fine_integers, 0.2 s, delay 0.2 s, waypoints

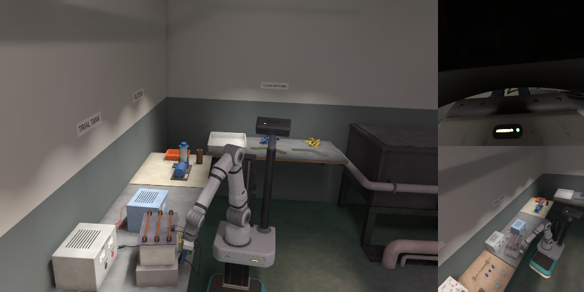R 436 -225 54, 7 -25 -97, -97 -26 0, 23. Base. Camera 1695 119 1048, -94 -14 -31, -16 99 4
43623,-22510,5438,23507,-18080,3081,2349,0,0,0

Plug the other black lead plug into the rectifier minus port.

43564,-22362,8162,23577,-18058,3031,2349,-10,6,-4
